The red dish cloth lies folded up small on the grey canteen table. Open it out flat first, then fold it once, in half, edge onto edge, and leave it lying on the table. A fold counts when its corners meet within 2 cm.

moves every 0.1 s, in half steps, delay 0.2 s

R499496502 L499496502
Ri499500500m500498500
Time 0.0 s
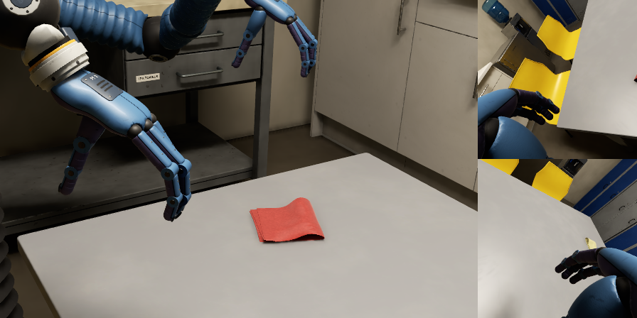C524 R471587419500600500597500476116t515473639i523611642m506611642r489611637e346571364 L521588561500600500403500524116t515527639i523389642m506389642r489388637e454600663

Ri497500500m499475498r500488501
Ri495500500m499442479r499450491 L498498503
Ri494500500m500433453r500428464
Ri495500500m501455450r502440437
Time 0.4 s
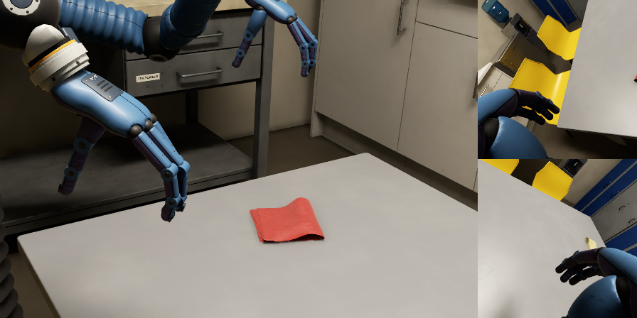C524 R471587419500600500597500476107t515473639i520611642m505580637r489591638e346571364 L521588561500600500403500524116t515527639i523389642m506389642r489388637e454600662

Rm502483463r502473446
Rm501496484
Rm500499493r501500492
hold
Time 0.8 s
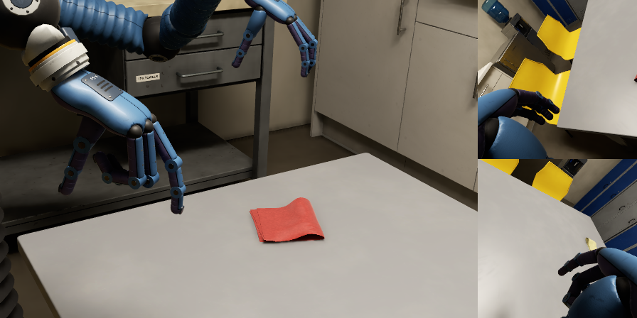C524 R471587419500600500597500476085t515473639i515611642m506535585r491532575e347571364 L521588561500600500403500524116t515527639i523389642m506389642r489388637e454600662

Li499500500m500502500
Rm500500499 Li497500500m499521499r500512501
Li495500500m498554482r499550491
Li494500500m500567458r500572464
Li495500500m502549444r502560437
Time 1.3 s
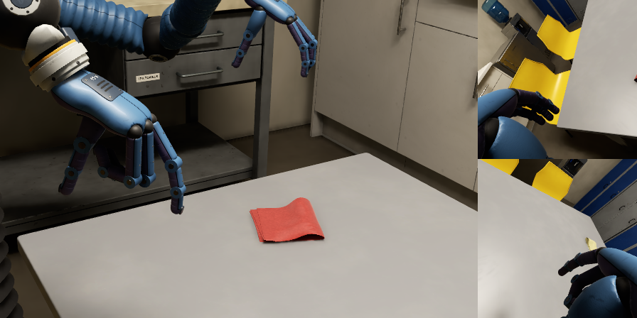C524 R471587419500600500597500476085t515473639i515611642m506534581r491532571e347571364 L521588561500600500403500524115t515527639i521389642m505404641r489397638e454600662

Lm502521460r502527446
Lr502506473
Lm500501494r501500492
R498496503t500501500 Lt500499500
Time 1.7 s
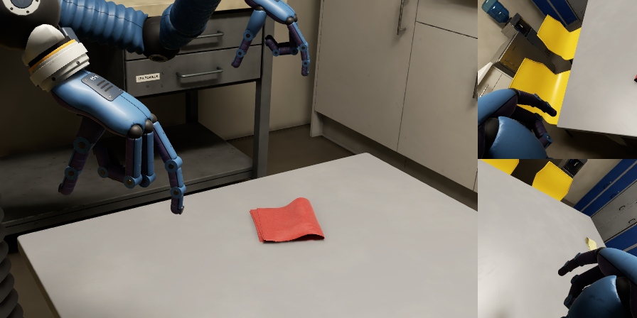C524 R471587419500600500597500476085t515473639i515611642m506534580r491532571e347571364 L521588561500600500403500524085t515527639i515389642m506465584r491468575e454600662

R513504525500486504500t500504501i500496500 L499498506t500496502i500504500
R539516558501466510500t500507502i500493500 L501498513t500493502i500508500
R558524584500452514500t500509502i500490500 L503498518t500490502i500510500
R564526590499448516500t500510502i500490500 L504498519t500489501i500510500
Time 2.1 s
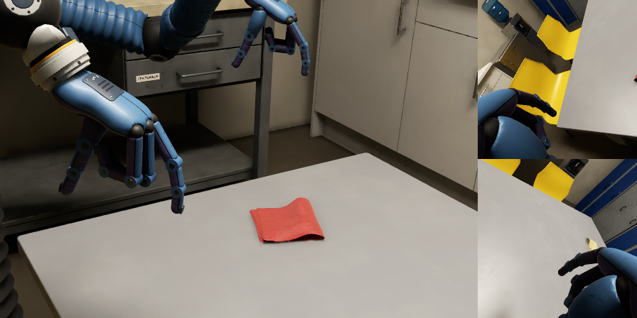C524 R473588422498600500598502483081t515475639i515608642m506534580r491532571e353573366 L521588562500600500403500524081t515525640i515392642m506466580r491468571e454600663

R561526590499446516500t500509504i500490500 L503496518t500491503i500510500
R560528589498446515500t500511501i500490500e605514554 L501494517t500489501i500510500
R560528589496446514500t500511500i500489500 L501494517t500489500i500510500
R559526591493448515500t500510498i500489500 L503494518t500490498i500511500
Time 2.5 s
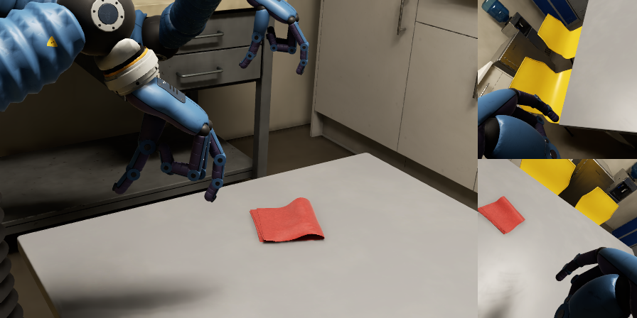C524 R485595440486599497597515521062t515488643i515595642m506534580r491532571e374577376 L522588565500600500403500524061t515511644i515405642m506466580r491468571e453600666

R559528591493448515500i500489500 L503498518t500495500i500511500
R559528591492448514500t500505498i500490500 L503498518i500511500
R555526589491448511500t500505499i500490500 L502496515i500510500
R554526588489450510500t500505501i500489500e592496586 L500496514t500495498i500505500
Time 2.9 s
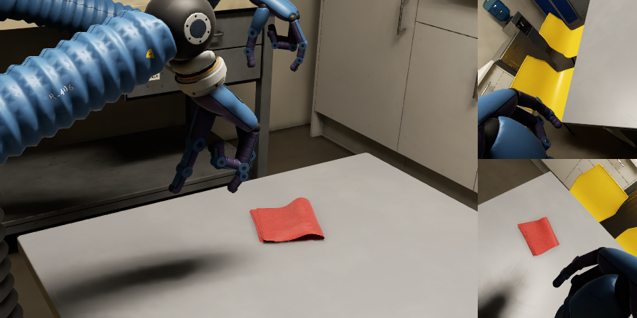C524 R496600456479597487583525551047t515496644i515582642m506534580r491532571e391578387 L523588568500600500403500524045t515502645i515418642m506466580r491468571e452600668

R549526580490454508500t500508501i500495500 L498496511t500495500i500505500
R545524571489458507500t500510501i500496500 L499496506t500493501
R540524565490460505500t500511501i500498500 Lt500491501i500502500
R537522561491462504500t499501500i500496499r500500499 Lt499495501
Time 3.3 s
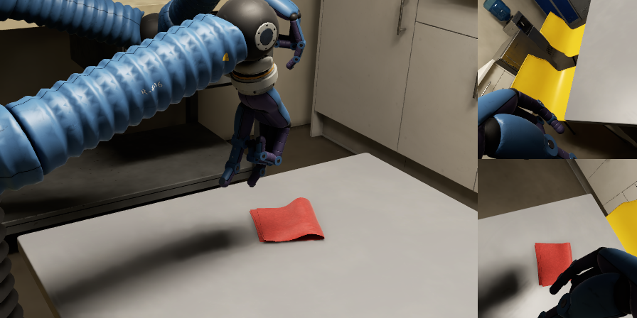C524 R509607475479593470554536576033t515505644i515570642m506535580r491532571e413578408 L523588572500600500403500524036t515498643i515428642m506466580r491468571e451599670

R534522559491464504500t499502500i500495499m500499497r500500497 Lt499495500
R534522559489466503500t499502500i500500501m500499500r500499500 Lt499499500i500502500
R534524559490466501500t499505500i500502501r500500501e548490575 Lt499496500i500504499m500500498r500500497
R534524559490464501500t499505500 Lt499498500i500499500m500501501r500500499
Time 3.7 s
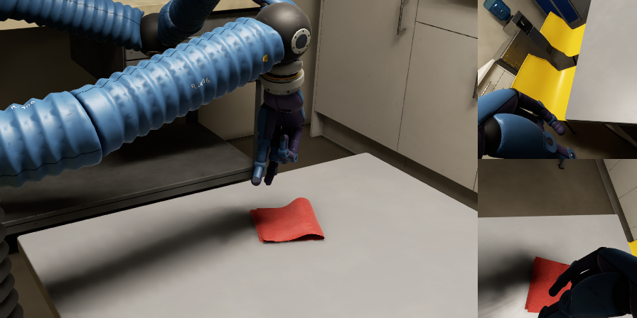C524 R518612488485590459530544585026t516509644i515565641m506535579r491532569e424577423 L523588572500600500403500524030t516492644i515429642m506465580r491468571e451599670

R533522556490464501500t499503501i500497499r500501500 Li500499500
R534522559490464501500t499503500i500500499 Lt500498500i500498500r500500502
R532522558489464498500t499502500i500501500 Lt499498500i500499500r500500501
R532524558489464498500
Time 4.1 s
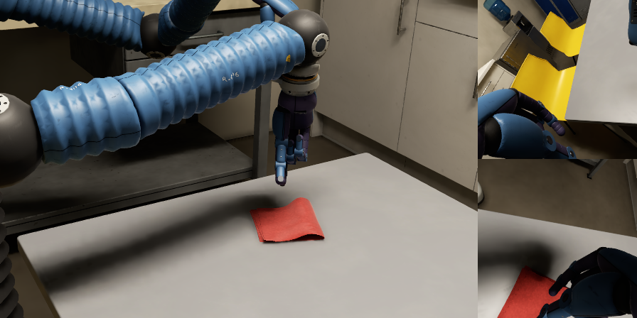C524 R526618500495586449507551586023t516513645i515566642m506535580r491532570e433575438 L523588572500600500403500524028t515490644i515430642m506465580r491468570e451600670

R524516541492474497500
R510504518496488500500
R500498500
hold
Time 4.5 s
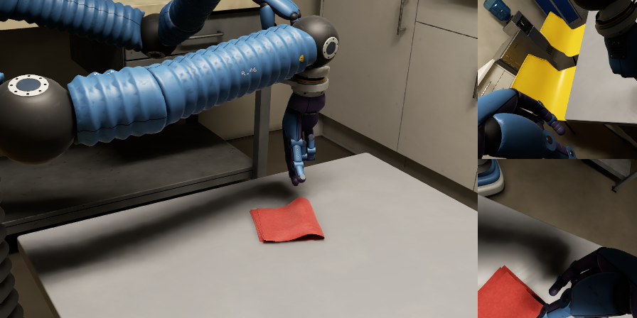C524 R533622510507583444490556582024t516513644i515568642m506536580r491532570e437574449 L523588572500600500403500524028t516490644i515429642m506465580r491468571e451600669

R497496498501500498500
hold
hold
hold
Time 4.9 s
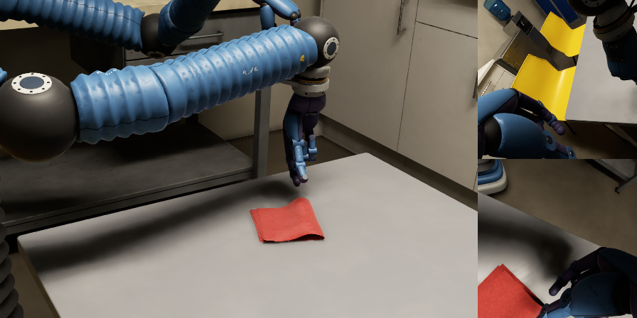C524 R533622510508582444489557582024t516513644i515568642m506536580r491532570e437574449 L523588572500600500403500524028t516490644i515429642m506465580r491468571e451600670

R498496499
R497494498 L497494498
R495494497 L495492497
R495494497
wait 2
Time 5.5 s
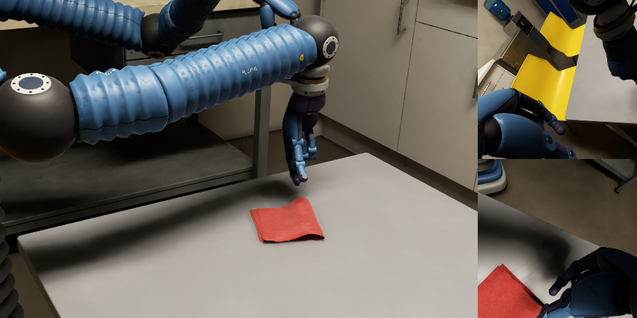C524 R533622510508583444489556582024t516513644i515568642m506536580r491532570e437574449 L523587572500600500403500524028t516490644i515429642m506465580r491468571e451599669

R498522499491500499500
R498544499485500498500
R497544501487500499500
R497526501e504508517
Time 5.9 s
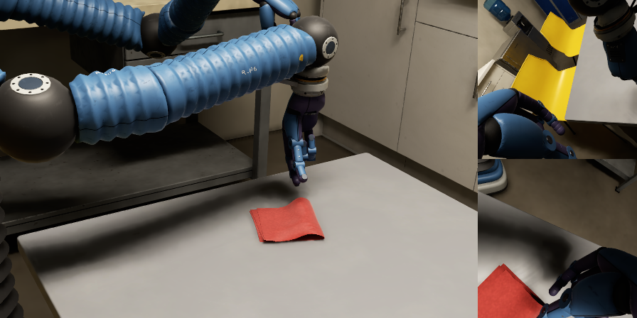C524 R533624509508581442489558581024t516513644i515568642m506536580r491532570e437574449 L523587572500600500403500524028t516490644i515429642m506465580r491468571e451599669

R497514501e501502510
R497508498e501506510
R498506499
R498510499
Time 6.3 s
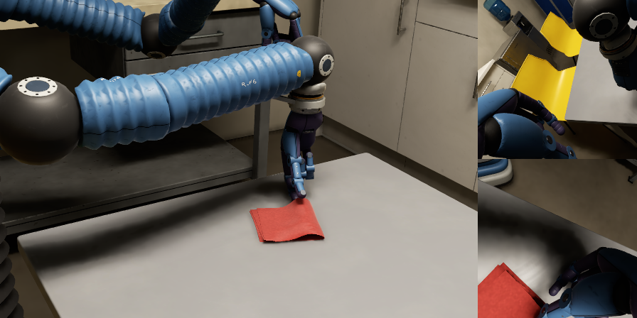C524 R533631509508578437490563577024t516513644i515568642m506536580r491532570e437576451 L523587572500600500403500524028t516490644i515429642m506465580r491468571e451599669

hold
Ri499505502
Ri499507502
Ri499509502
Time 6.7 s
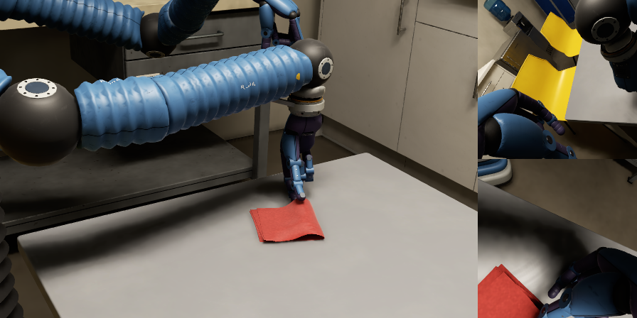C524 R533632510508578438490563577021t516513644i516562641m506535580r491532570e437577452 L523587572500600500403500524028t516490644i515429642m506465580r491468571e451599669

Ri499510502
R498498496i499511503
R496490495i499511503
R496482495497500498500i499512503
R497478498
R497480493496500500500 L497494498
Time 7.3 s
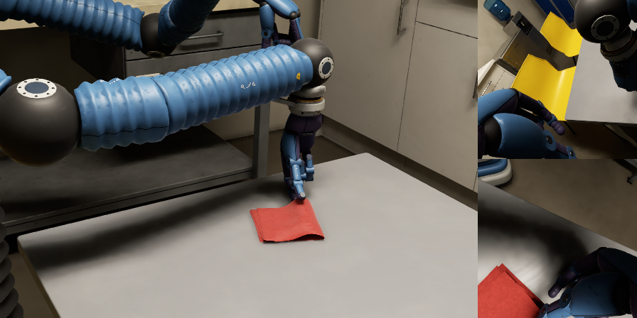C524 R533631509508578438490563577024t516513644i515568643m506536580r491532570e437576451 L523588571500600500403500524028t516490644i515429642m506465580r491468571e451599669

R499486483494500499500i500498499
R500494477i500494499
R500496477i501494499
R500496477i501496499
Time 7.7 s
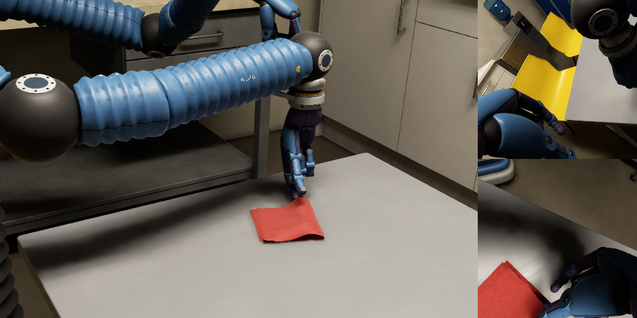C524 R533628507509575435490566575026t516513644i514573643m506536580r491532570e437575450 L523587571500600500403500524028t516490644i515429642m506465580r491468571e451599669

R501496479
R500496481
R499496483
R498496485
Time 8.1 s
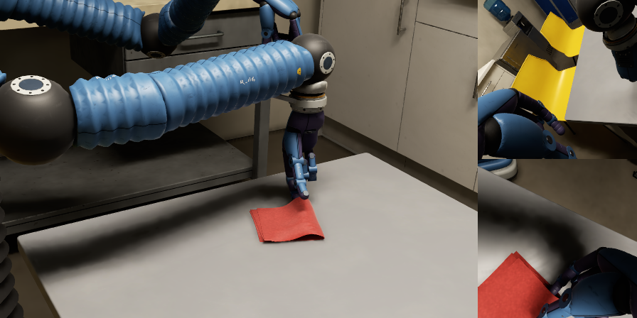C524 R534628503509575435490566575024t516513644i515568642m506536580r491532570e436575448 L523587571500600500403500524028t516490644i515429642m506465580r491468571e451599669

R500496486
R500496488
hold
hold
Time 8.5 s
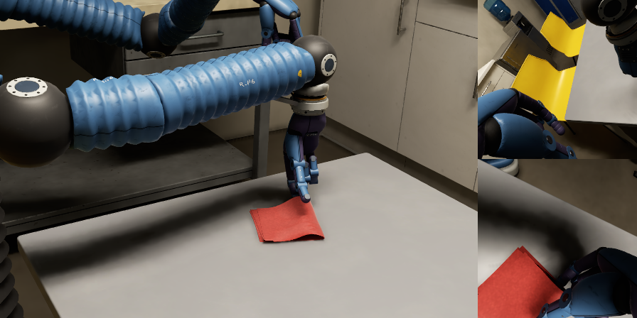C524 R534628500509575435490566575024t516513644i515568642m506536580r491532570e436575446 L523587571500600500403500524028t516490644i515429642m506465580r491468571e451599669

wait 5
R496496502t499503500i500497500
R498498503t499505500i500495500
R497498505
R498500503t499505500i500495500
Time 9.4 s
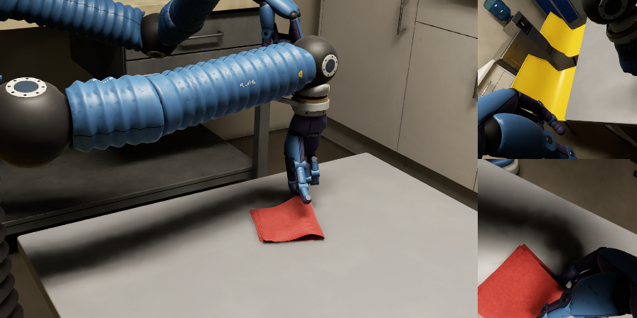C524 R534628500509575435490566575022t516514644i515566642m506536580r491532570e436575446 L523587571500600500403500524028t516490644i515429642m506465580r491468571e451599669

R495498504t499505500i500495500
R496498502t499505500i500495500
R498498503t499505500i500495500
R497500505t499505500i500495500
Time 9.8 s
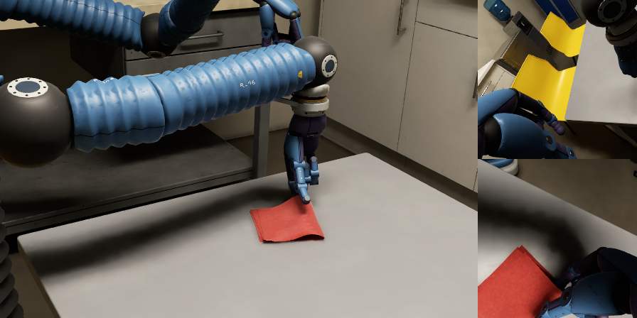C524 R534629501509575435490566575016t516517644i515561642m506536580r491532570e436575447 L523587571500600500403500524028t516490644i515429642m506465580r491468571e451599669

R497500505t499505500i500495500
R498500503t499505500i500495500
R498498503t498505500i499495500
R495498504i499495500
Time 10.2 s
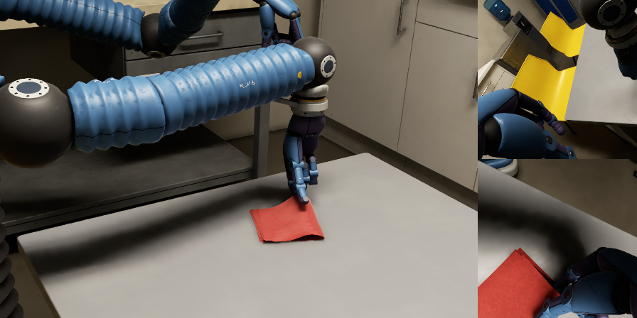C524 R534630502509575435490566575008t516522645i516555643m506536580r491532570e436575448 L523587571500600500403500524028t516490644i515429642m506465580r491468571e451599669

R495500504t499504500i500494500
R498500503t499504499i500494499
Ri500494499
Rt499504500i500495500
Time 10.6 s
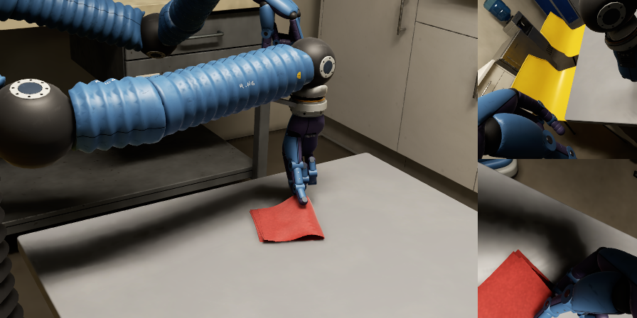C524 R534630503509575435490566575003t516525645i515549643m506536580r491532570e436576448 L523587571500600500403500524028t516490644i515429642m506465580r491468571e451599669

Rt499505499i500496500
hold
hold
Rt499505500i501492497
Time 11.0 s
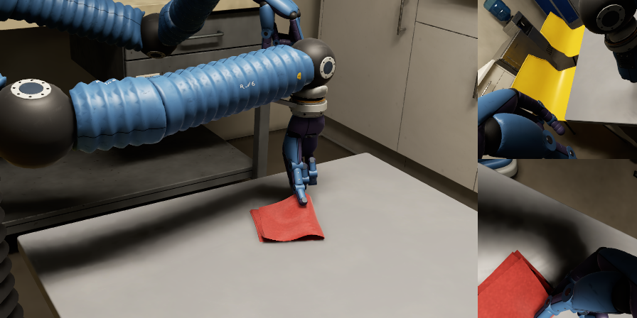C524 R534630503509575435490566575000t516529644i515545643m506536580r491532570e436576448 L523587571500600500403500524028t516490644i515429642m506465580r491468571e451599669

Rt500517499i504481491m501499497r500500497
R497480498506500501500t501529497i506472484m501500496r500500496 L499494494498502499500
R498452496517500503500t501533495i506470481e500486493 L501492484496504500500
R497428493526502504500m500500496r500501496e496482483 L501492475493506503500
R496418491528504504500i506471482e496484481 L501490468492508502500
R496416488528506504500t501532495m500500496r500501497e496484483 L504490463489508503500
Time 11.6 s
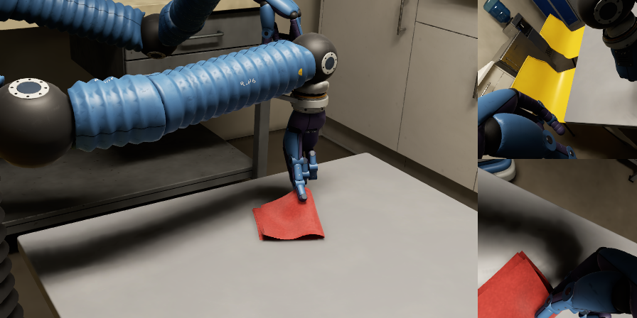C524 R534626503508579439489562578000t516529644i515543643m506536578r491532566e436574447 L523587570500600499403500525028t516490644i515429642m506465580r491468571e451600668

R494410487526510504500m500500496r500501497 L506488457488510504500
R492406483523514505500r500501497 L507486448485514505500
R488408478521520504500m501500496r500501497 L508486439484516507500
R486412473520526506500r500501497 L511486434481516507500
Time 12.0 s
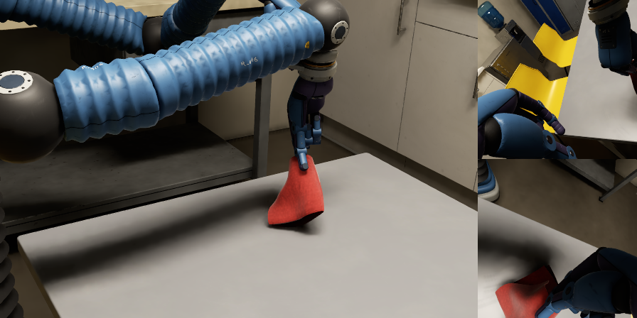C524 R533607502503590457493543590000t516530644i516543643m506537576r491534562e434569440 L525585561496599490406500533028t516490644i515429642m506465580r491468571e454601661

R482418468520532506500m500500496e489482469 L512482425480518506500
R477426462518538504500t501532495m500500496r499501498 L512482420479520508500
R474428458518542504500 L514482417479522511500
R474434455520544506500m501500496 L514482417478522512500
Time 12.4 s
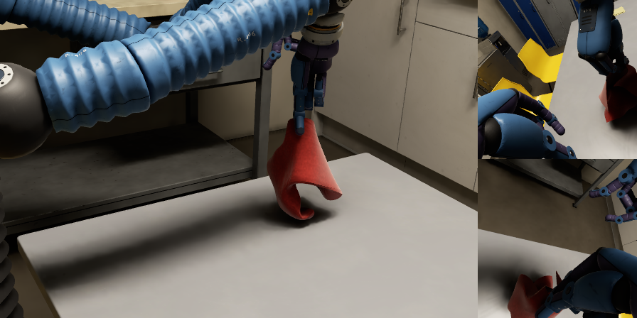C524 R530591497492596472510529595000t516530644i516543643m506537575r491535558e431565431 L527583546489597478411500545028t516490644i515429642m506465580r491468571e458604649

R472442454520544503500 L515482415478520512500
R471456456518544502500 L515482415480520513500
R469468455515546502500m500500496 L514482414480520513500
R468482454514548504500e456518439 L514482414479520515500
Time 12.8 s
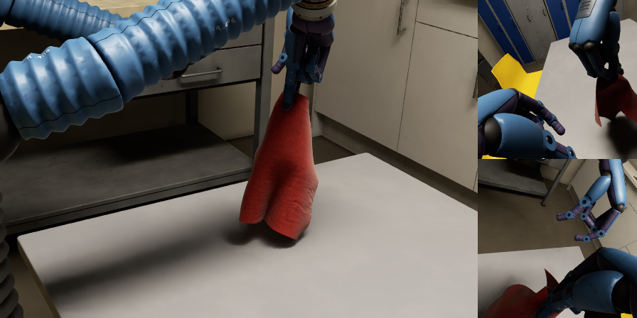C524 R524578489484598489539517590000t517530644i515543643m507537574r490535557e424566419 L530579527476591466419500558028t516490644i515429642m506465580r491468571e462604633

R469492452514548504500e449522438 L516484414480522516500
R469496452513548501500m500500496e447524438 L516484414483522515500
R468498454513548501500e444526442 L515484412483520515500
R465498454514548500500e442526442 L514486414484520518500
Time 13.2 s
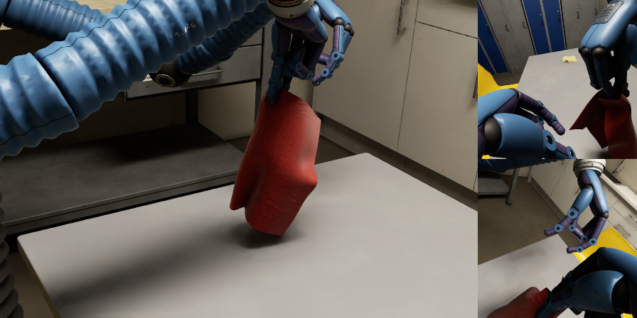C524 R518575481480598503565511576000t517530644i515543643m506537573r490535557e416569409 L532576511461583460428500569028t516490644i515429642m506465580r491468571e465603620

R465496454513546499500m500500496 L515482415484520518500
R465496454513546499500 L516484414484520518500
R465496457512548496500 L516484414486520519500
R472498469509538496500m501500497 L511488434488516516500
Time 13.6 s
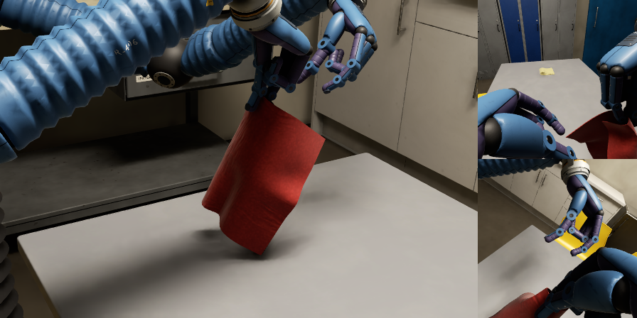C524 R511576470485597521589504546000t517530644i515543643m506538570r490535557e399574392 L536573490443570458441500581028t516490644i515429642m506465580r491468571e467594594

R485496486 L503490469
hold
R500496507m500499497 L500496507
R498496503 L498498503
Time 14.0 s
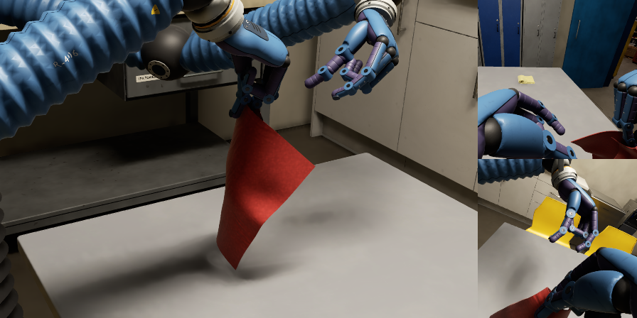C524 R507575465492596529596500527000t517530644i515543643m507538569r490535557e393576387 L537571479433562460449500586028t516490644i515429642m506465580r491468571e468587583

R497496501 L497496501
hold
R498496503500502500500
R500496507 L499496509
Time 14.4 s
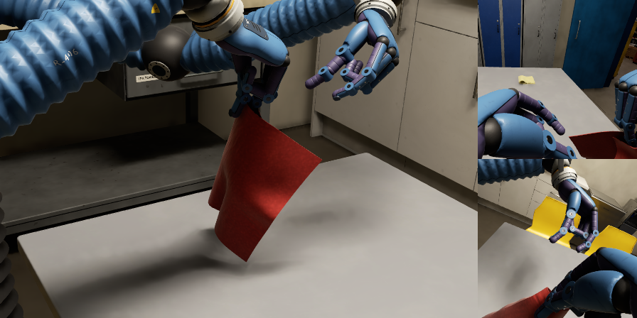C524 R507575465492596528596500527000t517530644i515543643m507537568r490535557e392576387 L537571478433562459448500586028t516490644i515429642m506465580r491468571e468587583

hold
hold
hold
hold
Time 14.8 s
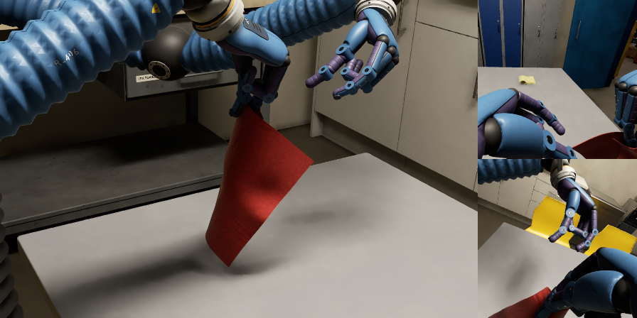C524 R507575466492596528597500526000t517530644i515543643m507537568r490535557e393576387 L537571479433562459448500586028t516490644i515429642m506465580r491468571e468587584

L498496503
hold
hold
hold
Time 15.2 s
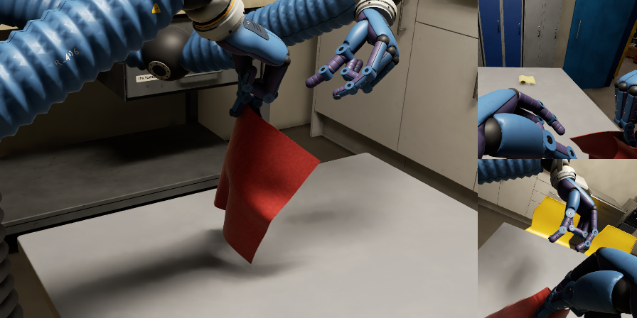C524 R507575465492596528597500526000t517530644i515543643m507537568r490535557e392576387 L537571479433562459448500586028t516490644i515429642m506465580r491468571e468587584

hold
hold
hold
hold
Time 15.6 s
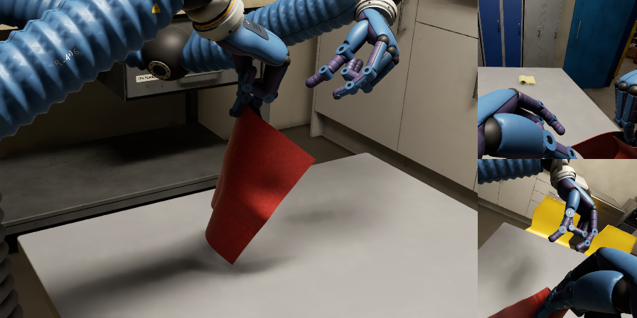C524 R507575466492596528597500526000t517530644i515543643m507537568r490535557e392576387 L537571479433562459448500586028t516490644i515429642m506465580r491468571e468587584

hold
hold
hold
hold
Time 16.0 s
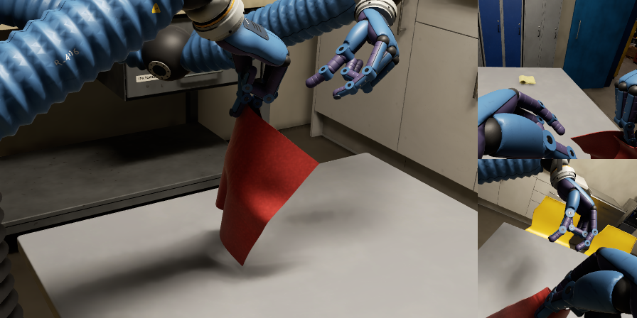C524 R507575466492596528597500526000t517530644i515543643m507537568r490535557e392576387 L537571479433562459448500586028t516490644i515429642m506465580r491468571e468587584

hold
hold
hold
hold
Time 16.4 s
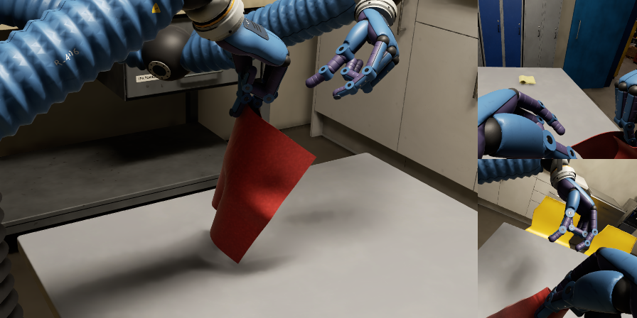C524 R507575466492596528597500526000t517530644i515543643m507537568r490535557e392576387 L537571479433562459448500586028t516490644i515429642m506465580r491468571e468587584

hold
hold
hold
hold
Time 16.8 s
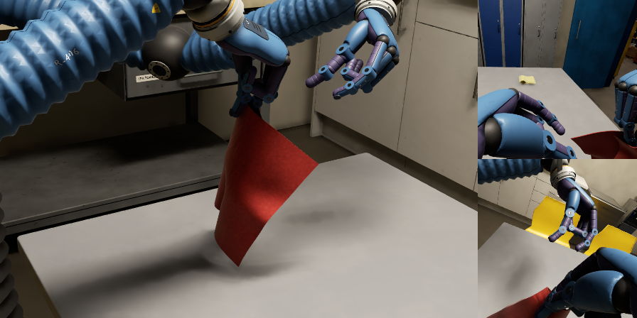C524 R507575466492596528597500526000t517530644i515543643m507537568r490535557e392576387 L537571479433562459448500586028t516490644i515429642m506465580r491468571e468587584

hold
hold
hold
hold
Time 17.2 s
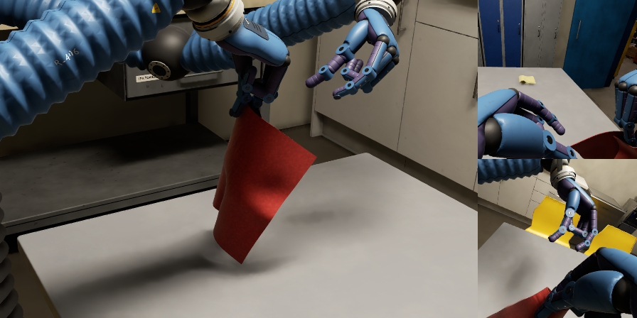C524 R507575466492596528597500526000t517530644i515543643m507537568r490535557e392576387 L537571479433562459448500586028t516490644i515429642m506465580r491468571e468587584

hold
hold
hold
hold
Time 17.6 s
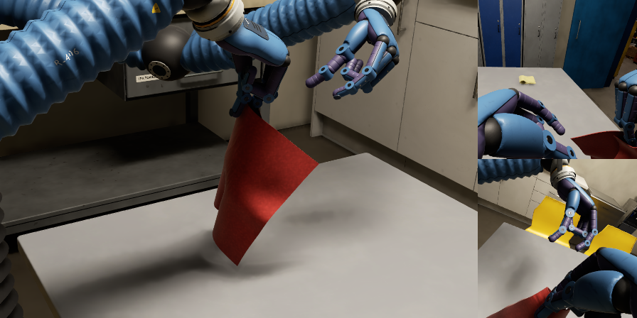C524 R507575466492596528597500526000t517530644i515543643m507537568r490535557e392576387 L537571479433562459448500586028t516490644i515429642m506465580r491468571e468587584

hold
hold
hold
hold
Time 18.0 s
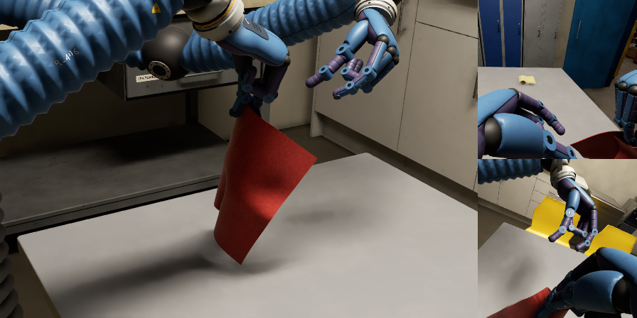C524 R507575466492596528597500526000t517530644i515543643m507537568r490535557e392576387 L537571479433562459448500586028t516490644i515429642m506465580r491468571e468587584

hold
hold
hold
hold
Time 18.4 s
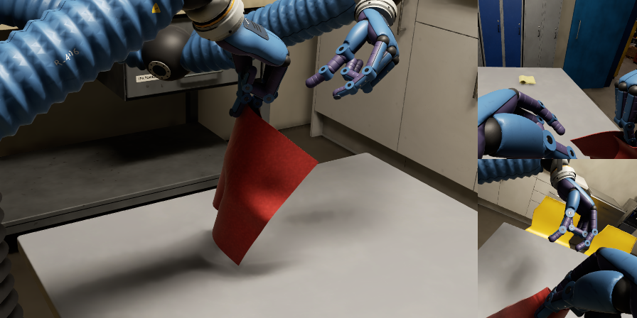C524 R507575466492596528597500526000t517530644i515543643m507537568r490535557e392576387 L537571479433562459448500586028t516490644i515429642m506465580r491468571e468587584

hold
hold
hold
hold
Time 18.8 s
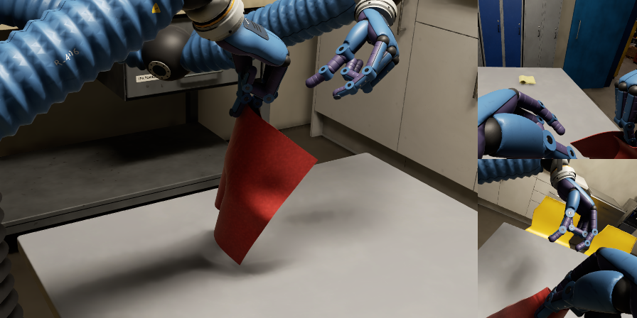C524 R507575466492596528597500526000t517530644i515543643m507537568r490535557e392576387 L537571479433562459448500586028t516490644i515429642m506465580r491468571e468587584

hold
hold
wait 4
R498496503500486500500 L497508501499496502500
R500496504500474500500 L497518498499492502500
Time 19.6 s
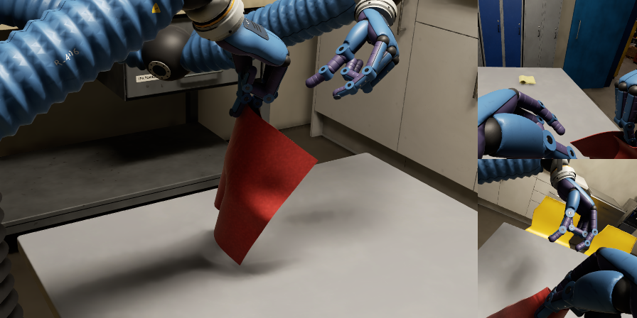C524 R507575466492596528597500526000t517530644i515543643m507537568r490535557e392576387 L537571479433562459448500586028t516490644i515429642m506465580r491468571e468587584

R502498504500470500500 L498526499498488503500
R502496501500470500500 L498524499498488503500
R499496502500470500500 L498524499498488503500
R500496504500470500500e520500517 L497524498496488502500
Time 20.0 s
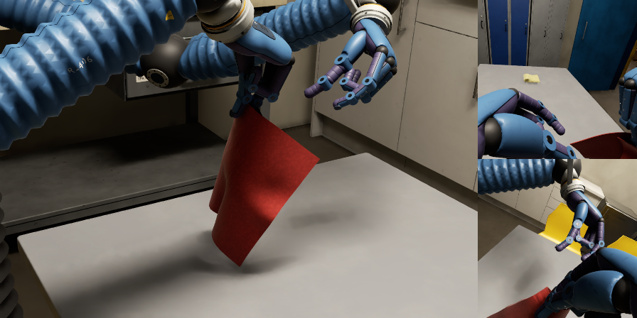C524 R507576466487596527591500542000t517530644i515543643m507537568r490535557e395577389 L538575478435561455443500582028t516490644i515429642m506465580r491468571e467592585

R500496504500470500500 L497524498496488502500
R501494503500470500500 L498524499499490502500
R499496502500480500500 L498512499499494502500
hold
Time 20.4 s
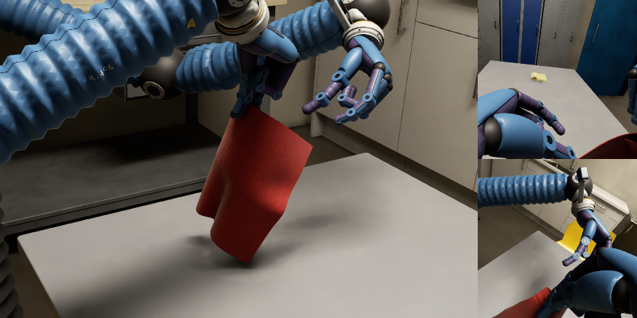C524 R507575466481595523577500563000t516530644i515543643m507537568r490535557e399577393 L538582477438558448436500577028t516490644i515429642m506465580r491468571e464601588

hold
hold
L498496503
hold
